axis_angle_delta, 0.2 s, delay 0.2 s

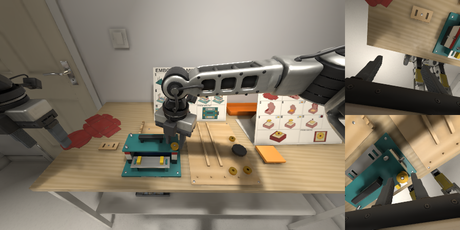R 382 -8 127, 1 0 -100, -44 -90 -1, 38. L 328 335 191, 0 0 -100, 1 -100 0, 87. Base. Head 0 37. Camera 127 0 437, 80 0 -61, 0 -100 0

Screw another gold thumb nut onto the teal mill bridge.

right position: -0.7 -4.1 0.8; rotation: 0.00 0.02 1.00 13.1
base: 0.0 0.0 0.0
head: -0.1 0.0
